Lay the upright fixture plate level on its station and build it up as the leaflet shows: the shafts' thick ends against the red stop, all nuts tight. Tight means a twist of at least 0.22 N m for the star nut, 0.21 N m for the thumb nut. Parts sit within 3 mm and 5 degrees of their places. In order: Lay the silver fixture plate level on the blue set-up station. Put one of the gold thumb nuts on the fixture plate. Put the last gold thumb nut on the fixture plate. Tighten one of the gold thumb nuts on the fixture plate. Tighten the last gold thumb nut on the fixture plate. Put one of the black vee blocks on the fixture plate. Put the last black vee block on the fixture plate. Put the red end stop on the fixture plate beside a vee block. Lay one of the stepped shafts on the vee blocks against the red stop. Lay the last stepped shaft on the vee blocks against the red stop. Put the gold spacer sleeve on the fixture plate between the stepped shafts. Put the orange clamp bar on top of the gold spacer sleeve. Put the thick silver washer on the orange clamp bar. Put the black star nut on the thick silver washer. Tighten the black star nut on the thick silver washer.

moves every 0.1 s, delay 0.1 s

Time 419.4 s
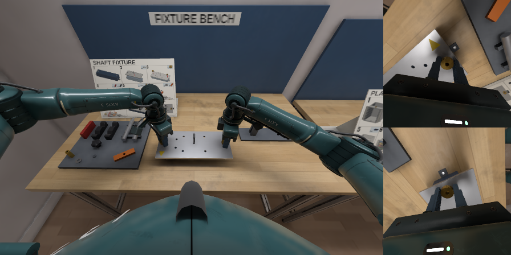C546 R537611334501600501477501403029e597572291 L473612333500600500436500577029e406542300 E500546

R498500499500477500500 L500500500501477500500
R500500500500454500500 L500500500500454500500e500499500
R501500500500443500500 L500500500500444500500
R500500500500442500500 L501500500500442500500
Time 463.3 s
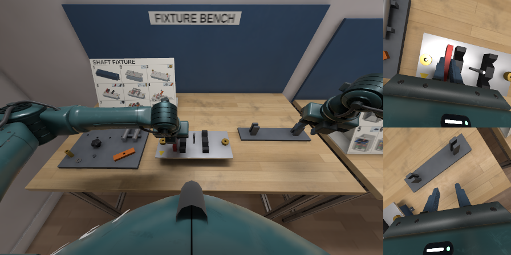C546 R602587329517591538591500459038e635542247 L486605335501589546600500498013e411553301 E500546

L500500500500500500500
L500500500499500500500
hold
hold
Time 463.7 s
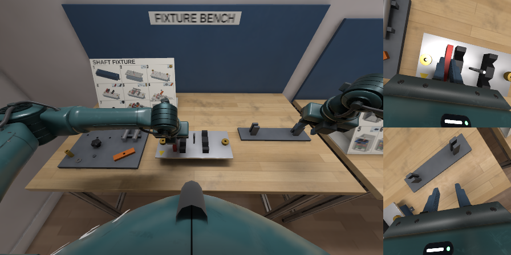C546 R602587329517591538591500459038e635542247 L486605335501588547600500498013e411554301 E500546

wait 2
L500500500500500500514
L500501500499500500505
hold
L500500500
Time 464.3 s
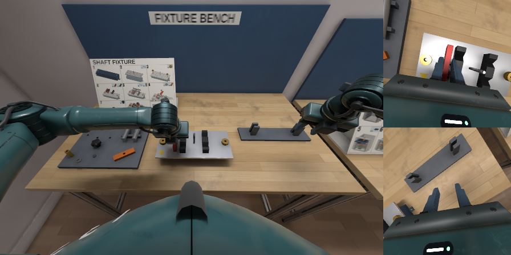C546 R602587329517591538591500459038e635542247 L486605335501589546600500498018e411554301 E500546

hold
hold
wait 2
L499488500500500500513
L495477502
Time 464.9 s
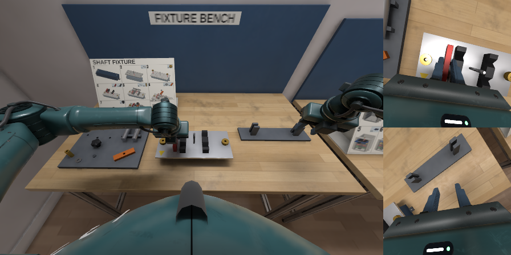C546 R602587329517591538591500459038e635542247 L486605335501589546600500498018e411554301 E500546

L480480508
L464490514
L456496517499500501500
L455499518
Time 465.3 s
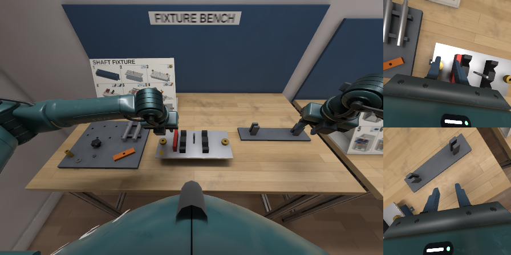C546 R602587329517591538591500459038e635542247 L476598339500589545600500498031e404550297 E500546

L455500518
L455501518
L455506518499501500500e477495478
L457513517
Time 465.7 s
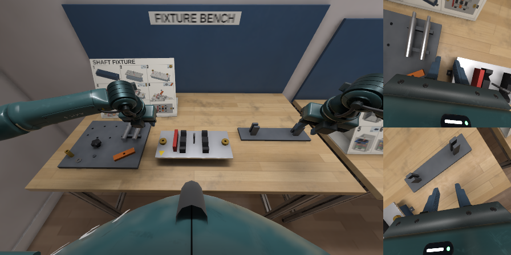C546 R602587329517591538591500459038e635542247 L456598347500590545600501498031e391548287 E500546

L464520514
L471527511
L477527509
L484524506
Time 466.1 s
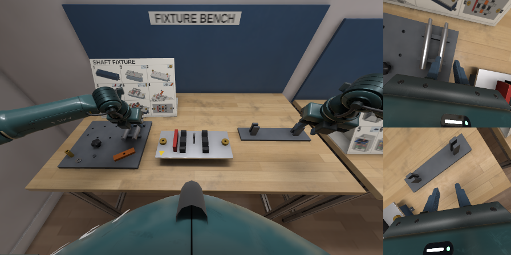C546 R602587329517591538591500459038e635542247 L442606353500590544600501497031e384549280 E500546

L491517504
L497512501
L500507500
L500504500
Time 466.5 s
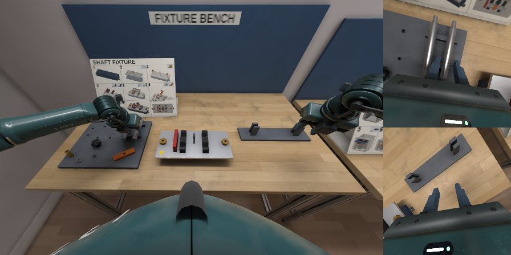C546 R602587329517591538591500459038e635542247 L438615354500590544600501497031e384552278 E500546

hold
hold
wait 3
L500506502500499500500
L500512504
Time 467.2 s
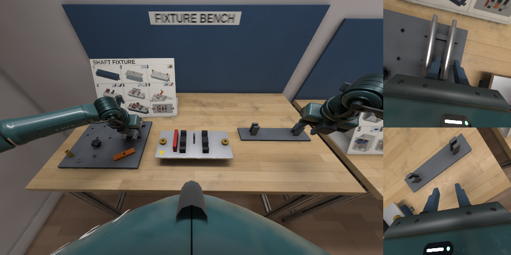C546 R602587329517591538591500459038e635542247 L438615354500590544600501497031e384552278 E500546

L500514503
L500512500
hold
L501502500
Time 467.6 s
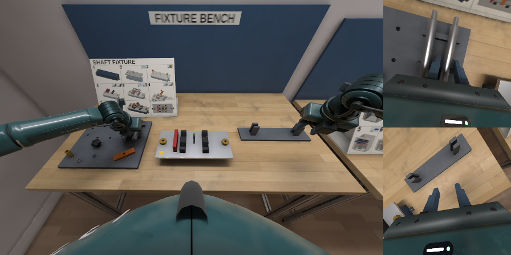C546 R602587329517591538591500459038e635542247 L438620355500590544600501498031e385555279 E500546

hold
L500500500500500500469
hold
hold
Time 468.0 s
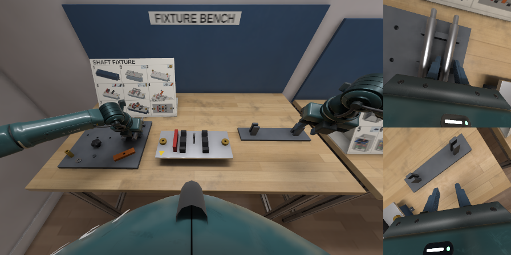C546 R602587329517591538591500459038e635542247 L438621355500590544600501498030e385555279 E500546

hold
hold
hold
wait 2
L502489500500501500500
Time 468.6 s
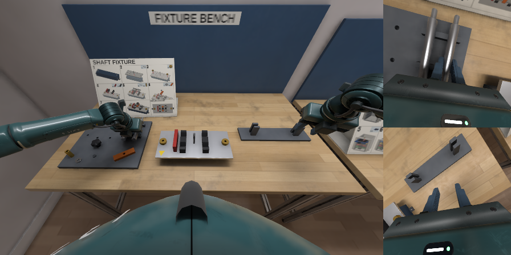C546 R602587329517591538591500459038e635542247 L438621355500590544600501498019e385555279 E500546

L505478499500503500500
L513470499500508500500e498485502
L520468496500514500500
L525468496501517500500
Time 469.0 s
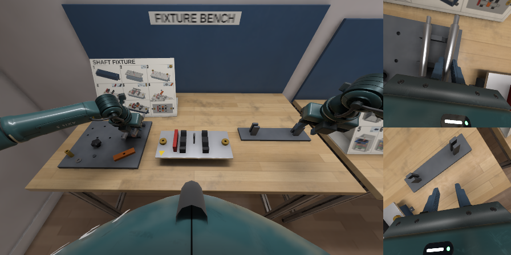C546 R602587329517591538591500459038e635542247 L442612355503590543599501489019e385552280 E500546

L526471495500518499500
L526477495500518499500
L526481495501518500500
L526488494501517500500
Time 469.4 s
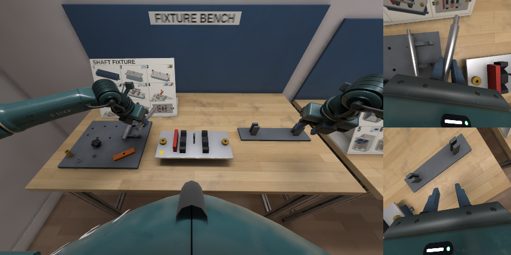C546 R602587329517591538591500459038e635542247 L453601352515590540593501463019e385547282 E500546

L525492495500517499500
L526496495500518499500
L525498495500518500500
L526499494501517500500
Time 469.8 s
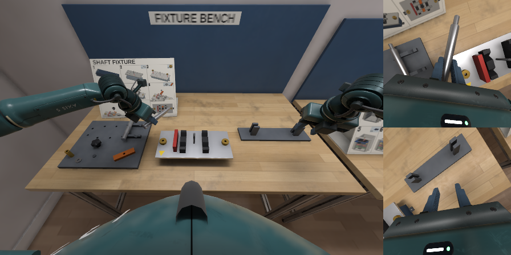C546 R602587329517591538591500459038e635542247 L464598350526590535580500440019e388547285 E500546

L525499494501517499500
L525499493500517499500
L525499494500517500500e512499511
L525499494501518500500e514498512
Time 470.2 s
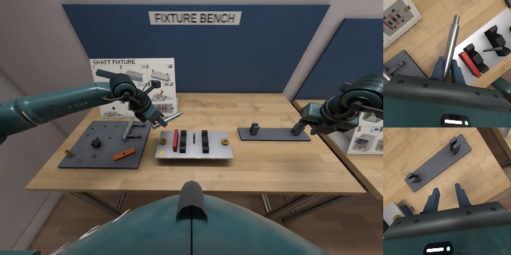C546 R602587329517591538591500459038e635542247 L475598347534590527561500421019e393548289 E500546

L525498494501518499500
L524498493500517499500
L524499493500517499500
L525499494500518499500
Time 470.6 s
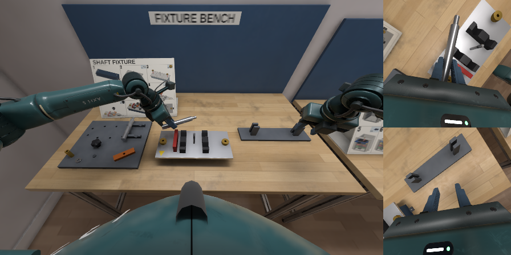C546 R602587329517591538591500459038e635542247 L486598344540590517538500408019e399548294 E500546

L525499494500518500500
L523498493500517500500
L522499494500515499500
L518502495501513499500
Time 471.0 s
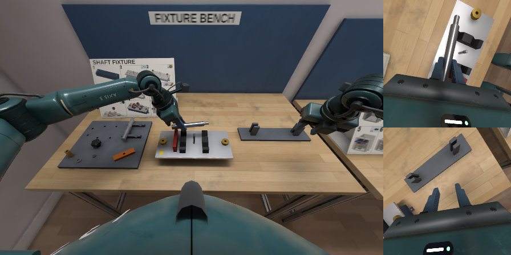C546 R602587329517591538591500459038e635542247 L496598342543590505512500401019e407549299 E500546

L515506496501511499500
L509509497500506500500
L503510499500502500500
L500507500
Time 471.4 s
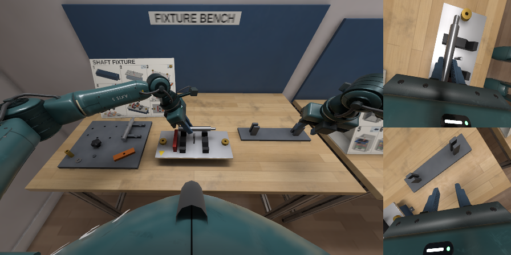C546 R602587329517591538591500459038e635542247 L502601340544590500499500400019e412551302 E500546

L500503500
L500500500
hold
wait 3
L499500500500501500500
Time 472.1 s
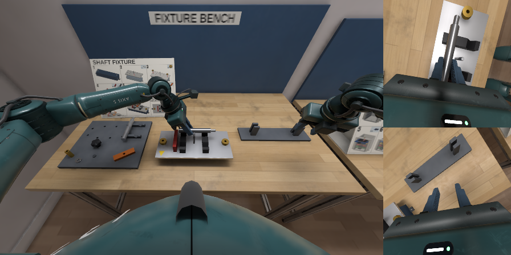C546 R602587329517591538591500459038e635542247 L502603340544590500499501400019e412552302 E500546

L499502499
L499504498499501499500
L498504499
L498504500
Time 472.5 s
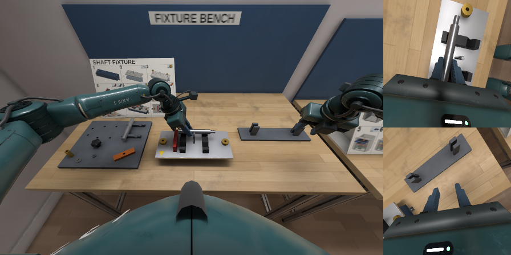C546 R602587329517591538591500459038e635542247 L502604340544590499498500400019e412553301 E500546

L499504499
L499504499
L499504500
L499504500
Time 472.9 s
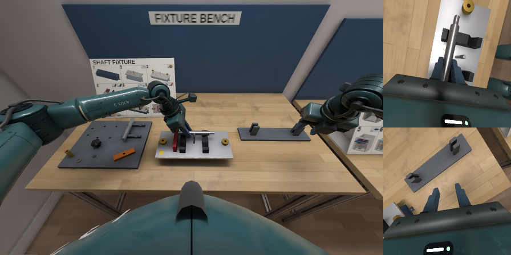C546 R602587329517591538591500459038e635542247 L501607340544590499498500400019e412554301 E500546

L499504500
L499503500
hold
hold
L500499500
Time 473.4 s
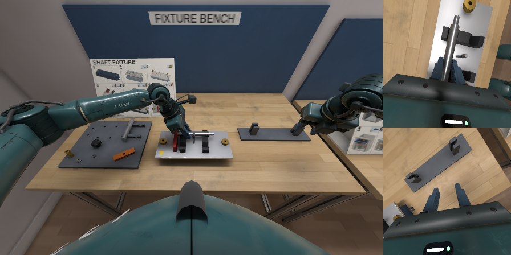C546 R602587329517591538591500459038e635542247 L501608340544590499498500400019e412555301 E500546

hold
hold
hold
L500500500500500500514
L500500500500500500506
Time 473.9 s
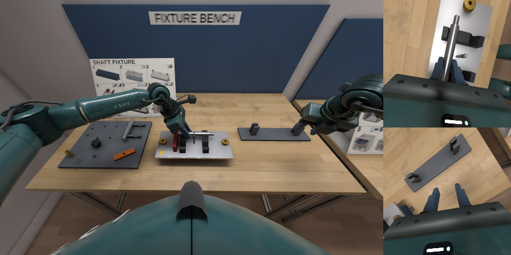C546 R602587329517591538591500459038e635542247 L501608340544590499498500400019e412555301 E500546

hold
hold
hold
hold
L498488500500499500506
